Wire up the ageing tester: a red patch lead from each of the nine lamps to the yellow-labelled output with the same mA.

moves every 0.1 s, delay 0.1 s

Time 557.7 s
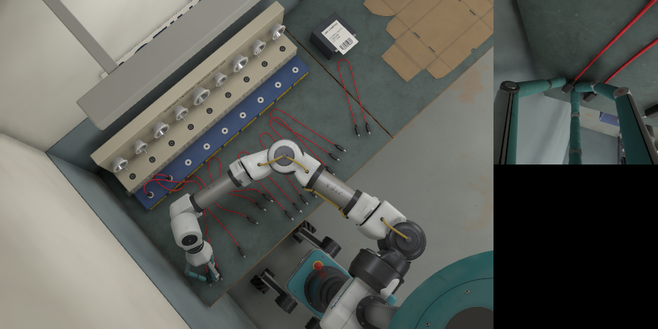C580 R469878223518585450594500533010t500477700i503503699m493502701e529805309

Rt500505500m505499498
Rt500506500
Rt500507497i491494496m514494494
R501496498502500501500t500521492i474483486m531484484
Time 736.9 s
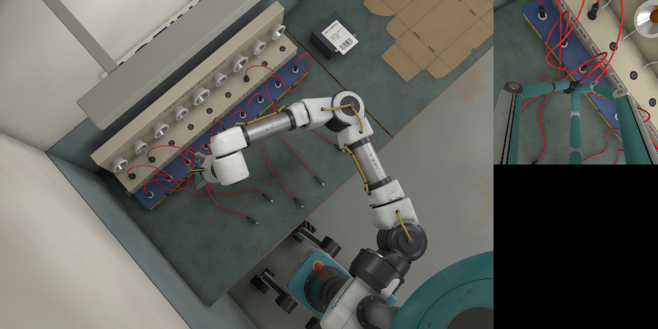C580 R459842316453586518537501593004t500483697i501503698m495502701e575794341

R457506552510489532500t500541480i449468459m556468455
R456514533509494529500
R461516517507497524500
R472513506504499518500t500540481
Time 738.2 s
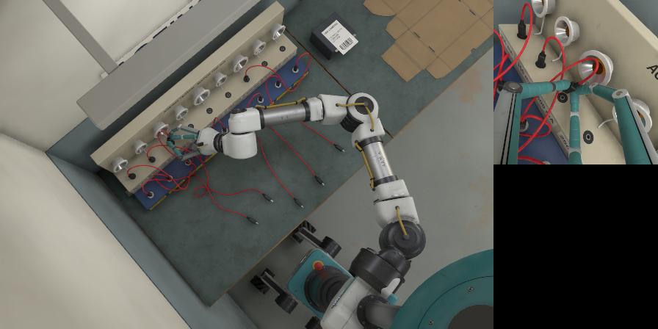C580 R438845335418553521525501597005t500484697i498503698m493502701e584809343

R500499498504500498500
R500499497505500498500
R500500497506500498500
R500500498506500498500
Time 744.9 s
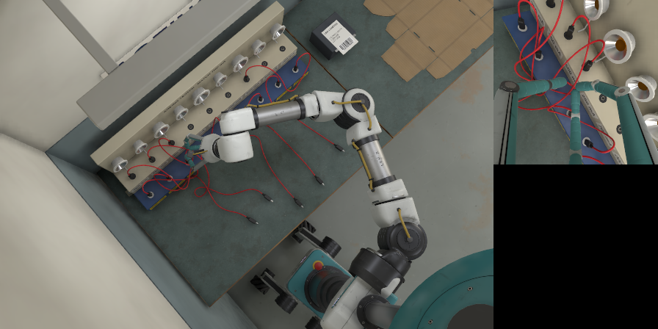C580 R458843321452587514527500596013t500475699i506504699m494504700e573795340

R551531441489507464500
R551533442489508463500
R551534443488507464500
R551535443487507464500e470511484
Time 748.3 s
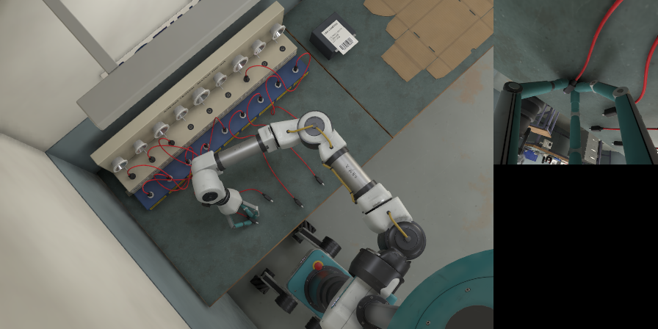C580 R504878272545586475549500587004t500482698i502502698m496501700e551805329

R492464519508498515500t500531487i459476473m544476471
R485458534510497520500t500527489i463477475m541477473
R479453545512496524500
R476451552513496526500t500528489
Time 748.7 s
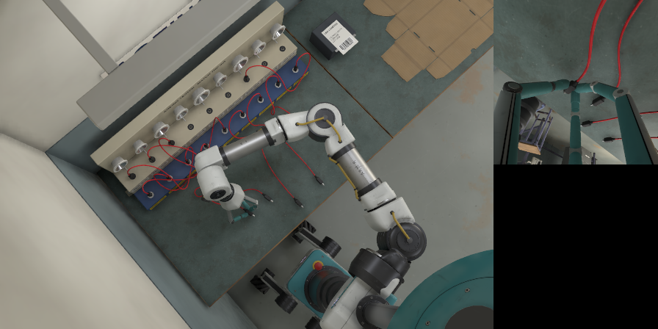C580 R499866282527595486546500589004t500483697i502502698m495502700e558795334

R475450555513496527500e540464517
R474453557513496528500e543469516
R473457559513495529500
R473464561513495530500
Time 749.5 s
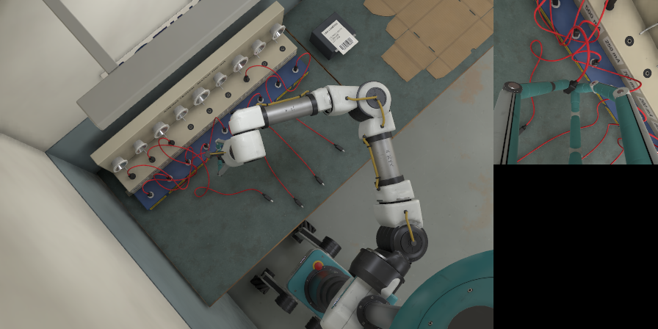C580 R477843325462591514537501593004t500483697i502502698m495502700e588785343

R469493562512495533500t500534485i456473468m548473465e549524509
R466499554512496532500t500539482i452471463m553471460e538526506
R462508541511498530500t500540481i450470460m554470457e521528503
R462514526509499526500e507528501
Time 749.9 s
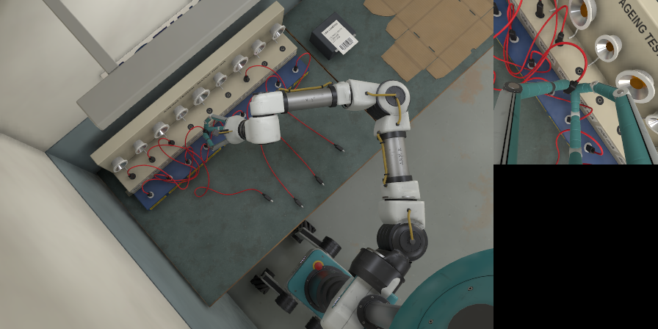C580 R465841345432570524533500594003t500483697i501502698m495502700e601792346

R466515514507499521500
R476512506505499515500
R486507501t500537483i453471464m552471461
Rt500530488i461475473m544475470
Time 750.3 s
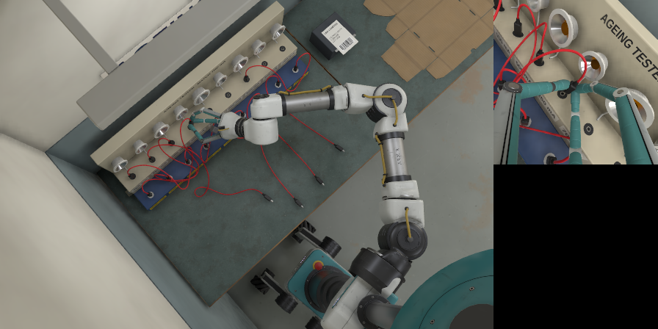C580 R455844349420554527532500595004t500483696i501503698m495502700e600799345

Rt500527490i464477476m541477473
hold
Ri463477476
hold
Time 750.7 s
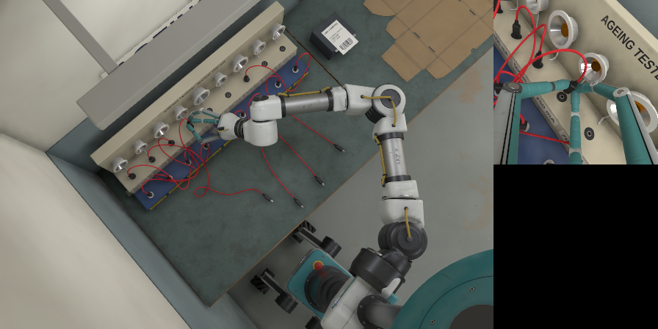C580 R454845349420553527532500595004t500483697i501502698m495502700e600799345

R500500498501500500500
R500501498503500500500
R500502497504500499500
R500502497505500498500
R500503497505500498500
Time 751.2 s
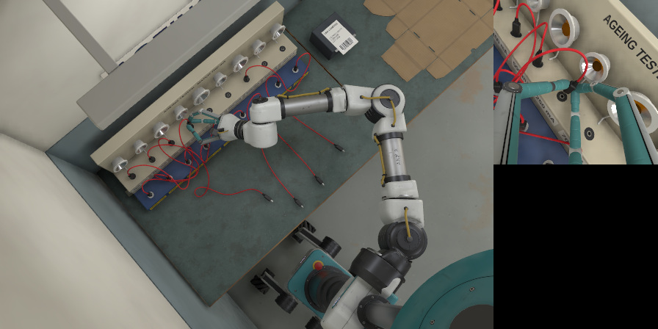C580 R454846349420553529532496595004t500483697i501502698m495502700e599799345

R499503497505500498500
R499503497505500499500
R500503497505500499500
R500503497
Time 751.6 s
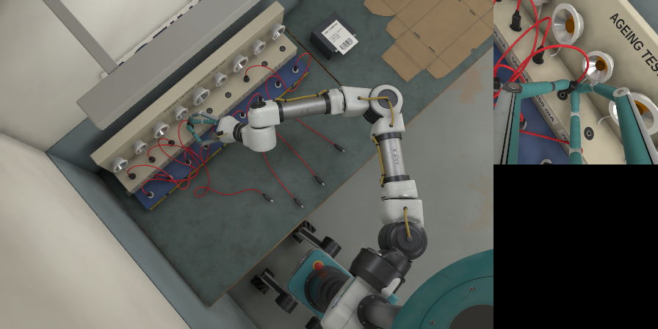C580 R454847349421552532532490594004t500483697i501502698m495502700e598800345

R500504497502501499500
R500505498
R500505498
R501506499
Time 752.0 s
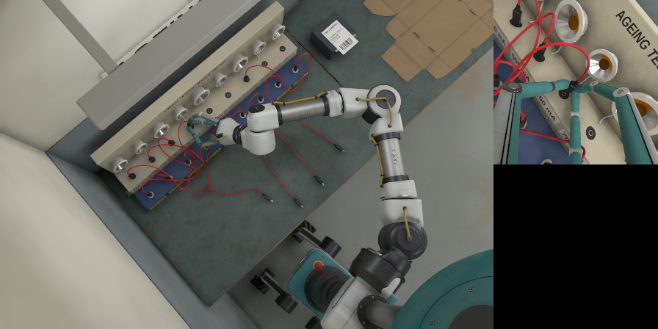C580 R454849349422553533532488594004t500483697i501502698m495502700e597800345

R501506499
R500509499t500532487i458474471m546474468
R500510500t500536484i454472466m550472463
Rt500540481i449469460m554469457
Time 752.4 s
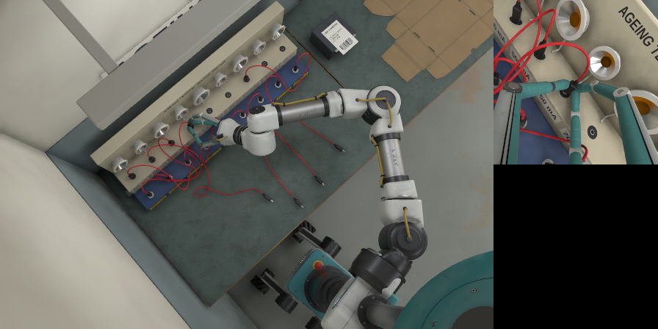C580 R454850349421552533532488594004t500483697i502503698m496502700e597801345

hold
R500507500
hold
hold
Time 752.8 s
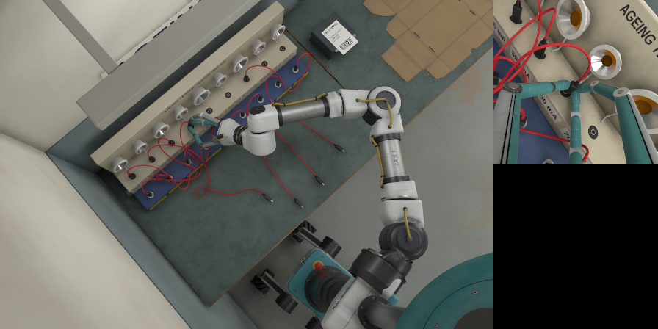C580 R454850349421552533532488594003t500484696i501503698m496502700e597802345

R500508500
R500509500
R500511500
R500513500
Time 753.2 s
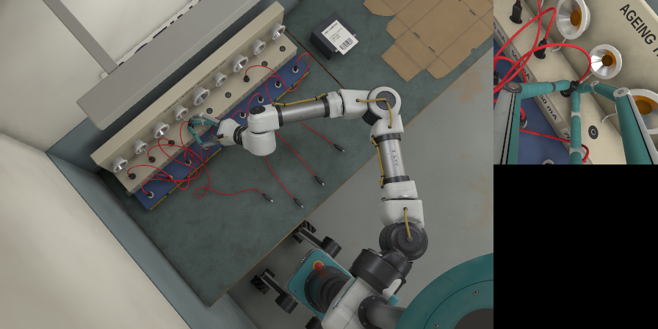C580 R454850349421552533532488594003t500484696i502503698m496503700e597802345

R500515500
R500516500500500498500
R500516500
hold
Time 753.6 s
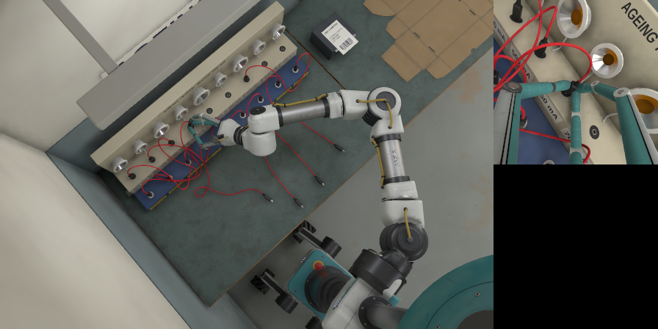C580 R454852349421551533532488594003t500485696i502503698m496503699e597803345

R501507500
R501503500
R500500499
R500497499
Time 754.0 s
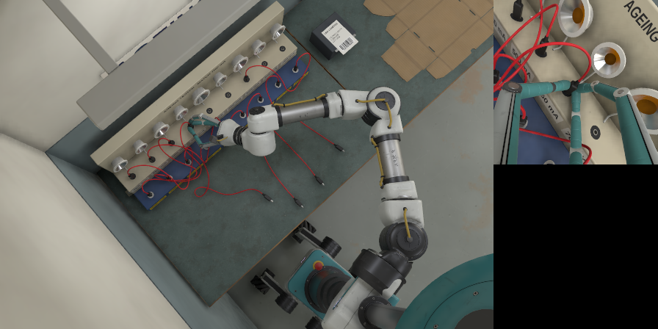C580 R454851349421552533532488594003t500484696i502503698m496503700e597802345

R500497498
hold
hold
hold
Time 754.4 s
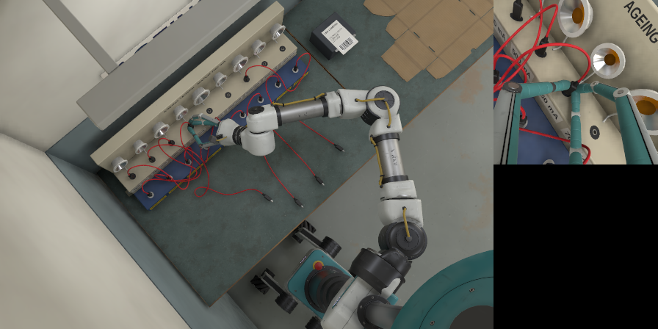C580 R454851349422553533532488594003t500484696i501503698m496503700e597802345

hold
R500497498
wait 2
Rt500492501i505500502m499501500
Rt500488501
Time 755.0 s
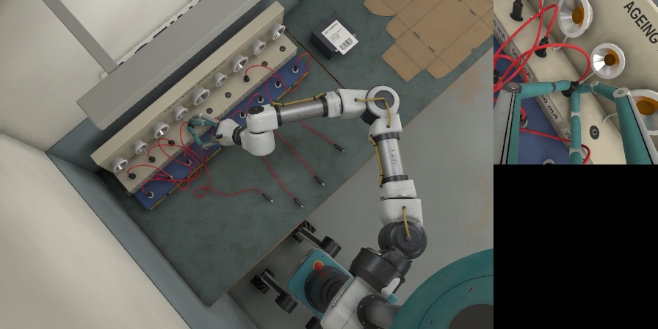C580 R454851349422553533532488594005t500483696i502503698m495503700e597802345

Rt500486500i504500501
R500498497t500492500m501500499
Rt500503500i501498500m502498499e502497501
Rt500508500i501497499m503497498
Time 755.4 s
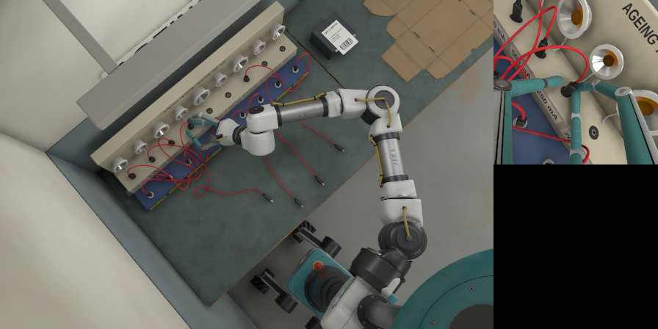C580 R454851349422553533532488594016t500472696i505505700m493504700e597801345

Rt500507500i501495499m504496497
Ri501494499m504495497
hold
R500499497t500501500m503496499
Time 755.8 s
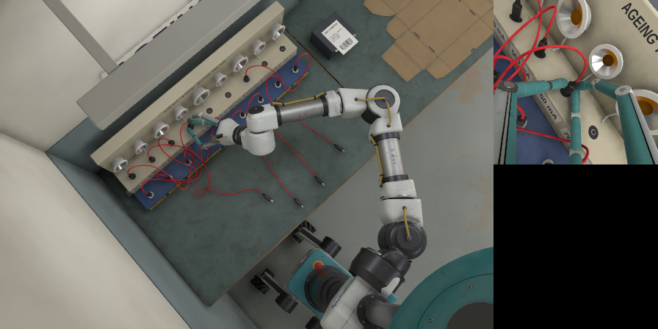C580 R454850349422553533532488594010t500478696i507502699m495503698e597801345

hold
hold
R510490494496500497500
R521481491492501492500
R532469487488501485500
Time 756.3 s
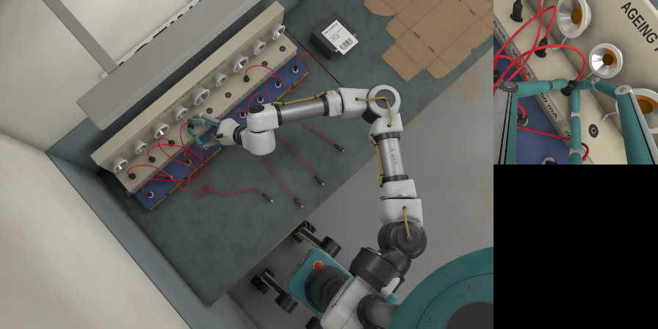C580 R457849348424556532532490594009t500479696i508500699m496501698e598799346

R538464482484502479500t500499500i497503500m498503501
R545473474483504474500t500497502
R552487464483506471500t500496502i498503500
R559503456485508469500t500496502e493480498
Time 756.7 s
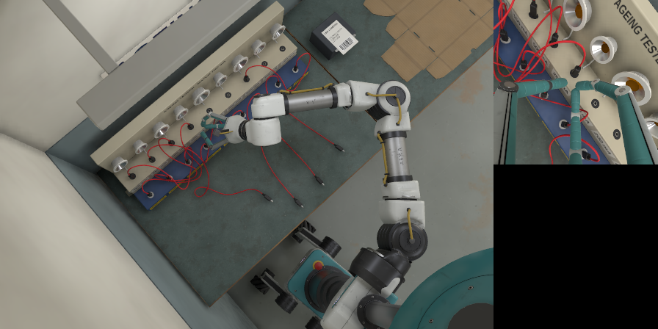C580 R471842340442578522535499594012t500476698i506503700m494503699e600790345

R562515453486510469500e491485498
R563522452487511469500e489490498
R563525452487511470500t500499501
R563526452486511470500
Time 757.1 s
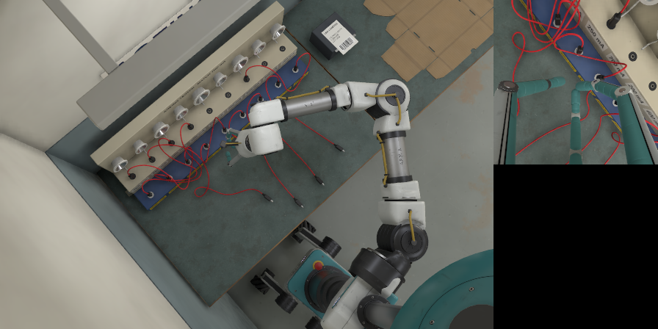C580 R493849324472595513545501589014t500474699i506503699m494503699e596785345

R564527453485512471500
R564528453484512472500
R564529454483512472500e501517502
R563529455482511473500e504520502
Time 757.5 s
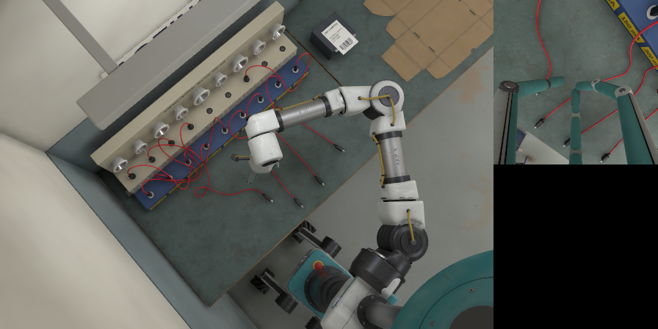C580 R516858307504600497557501582014t500473700i506503699m494503699e595789345

R562530456481511474500e511524503
R560530458481510476500e513528502
R556529461482510478500
R546525468485508482500
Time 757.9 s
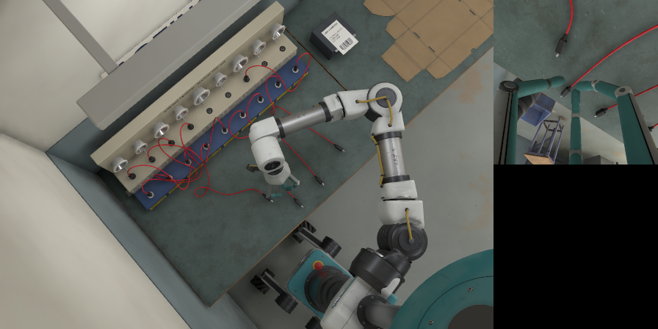C580 R537868292528592474566501575014t500473700i506503699m494503699e598797345

R535520475489506487500
R522512484493504492500
hold
hold
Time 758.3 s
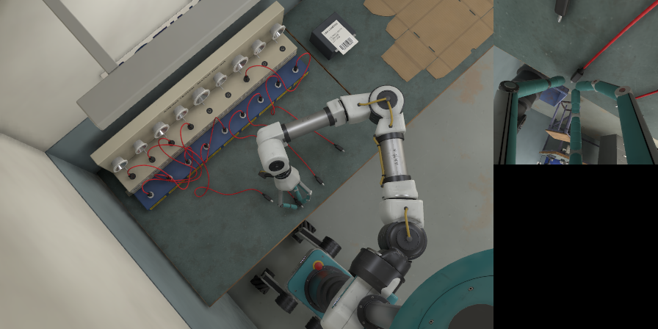C580 R547873285537585463571500571014t500473700i506503699m494503699e602802346

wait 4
R499500499
hold
hold
hold
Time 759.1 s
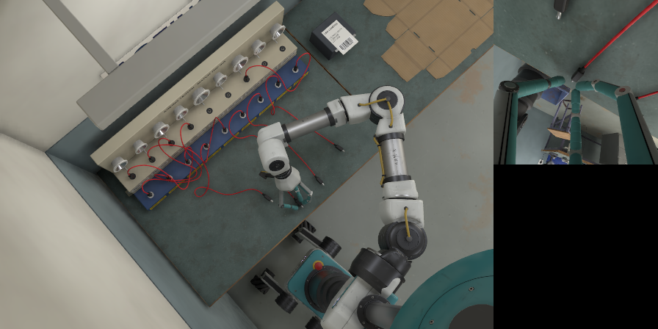C580 R547873285537585462571500571014t500473700i506503699m494503699e602803345

R500499499
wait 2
R499505503
R497511507
R497515507
R498515505
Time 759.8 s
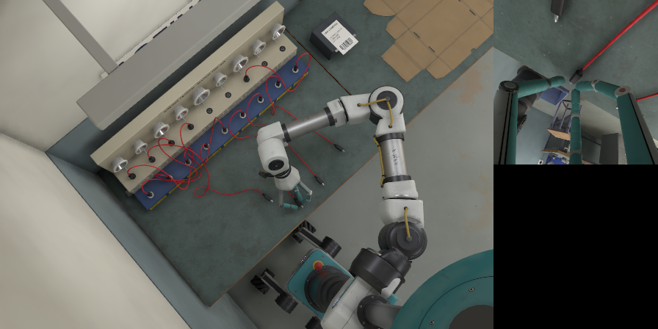C580 R546875286537585462571500570014t500473700i506503699m494503699e601804345

R499510501
R500505500
hold
Ri502501502
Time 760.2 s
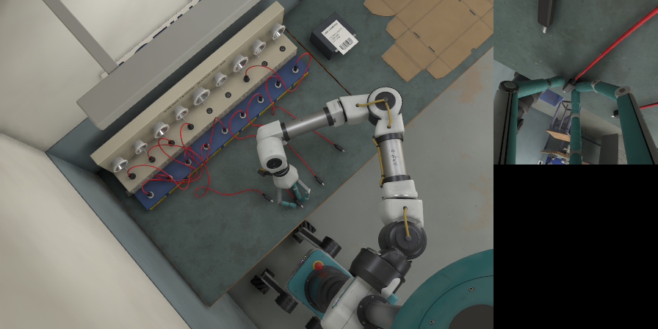C580 R546878287537585462571500571014t500473700i504503698m493504700e601805345

Ri504501503
Ri505501504
Rt500506500i498498501m505498500
hold
Rt500506500i499499500
Rt500502499i498498499m505498498
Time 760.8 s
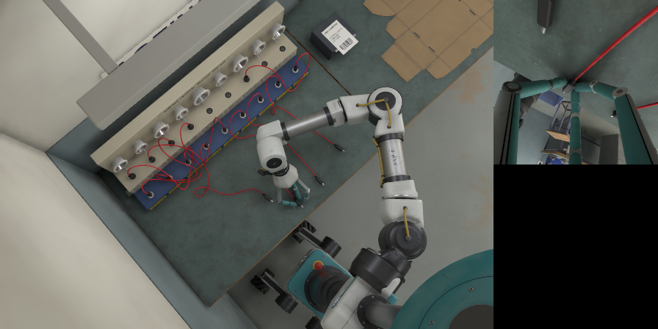C580 R546878288537585462571500570009t500478700i503502700m493503701e601805345

Rt500518493i478487488m525487487
Rt500535485i459476473m544476471
R501494498502500501500t500545478i447469458m556469457
R501483499505500504500t500536484i455473467m549473466
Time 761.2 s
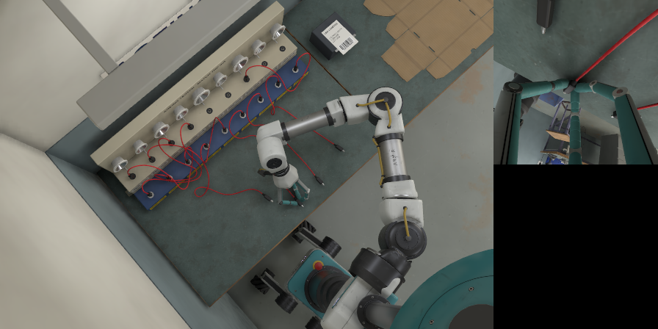C580 R546879287537585462571500571004t500482697i501502698m495502700e601805345

R499472510508499508500t500529489i463476475m542477473
R497465527511498512500t500528489e525474501
R494462547514498515500
R493459561516497517500i463476475
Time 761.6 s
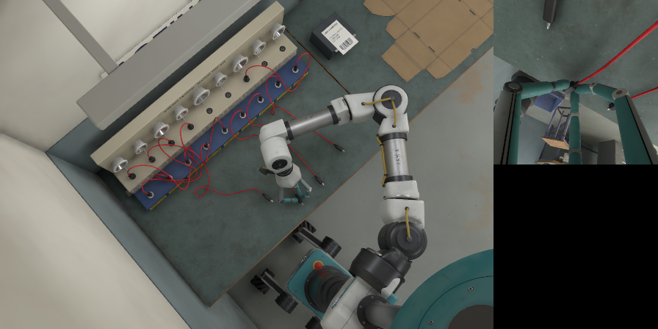C580 R545871293529591471570500571005t500483697i500503698m494502700e608798346

R492458569517497518500
R491457572517496518500t500533486i458473470m548475468
R491458573517496519500t500537483i454471464m552472462
R491459574518496519500t500541480i450468459m556470456
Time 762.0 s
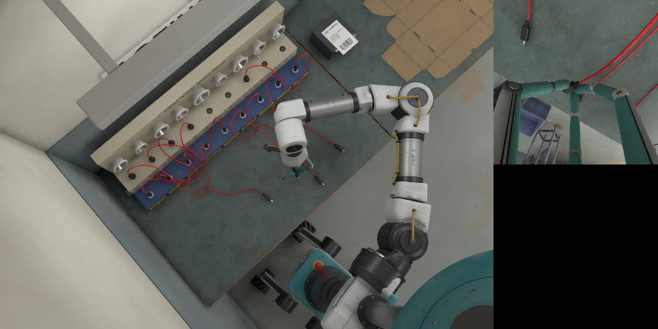C580 R541858317511599489567501574005t500483697i500503698m494502700e621791344

R491463575518496520500m556470457
R491468577518496521500t500536484i455470465m552472462
R491475579518496522500t500540481i452468460m557470456
R491481581519496522500t500536484i456470465m553472462
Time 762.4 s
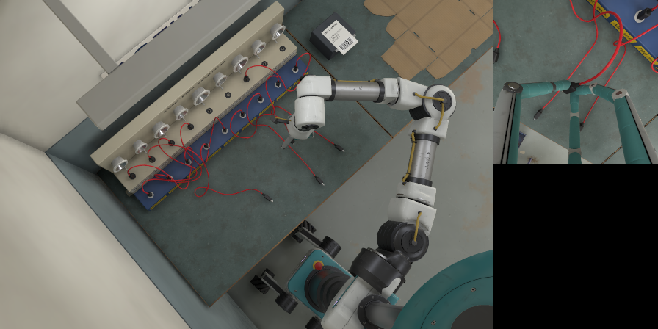C580 R537847343488599509564501577005t500484696i498503698m493501700e635790340

R491486582519496523500t500540481i452468460m557470456
R491489583518496523500
R491492583518496524500
R490493583518496525500
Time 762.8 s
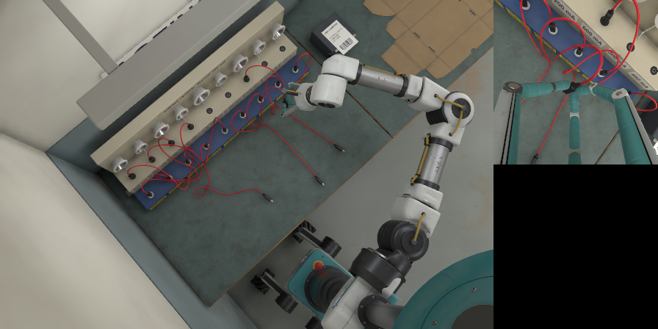C580 R533842372463589527560501580006t500484696i497503697m493501700e647793336

R484499576518496526500
R475507563519497526500
R470514546517499524500
R469516530514500521500i454468461e498505502
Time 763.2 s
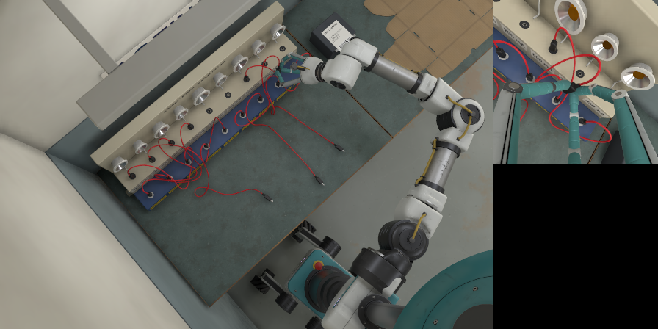C580 R526841398440569541556500583006t500484696i496503697m492501700e651797333

R476512516510500515500e494503503
hold
R494502500t500533486i460472469m552474465
R498500498t500527490i467475476m545478472
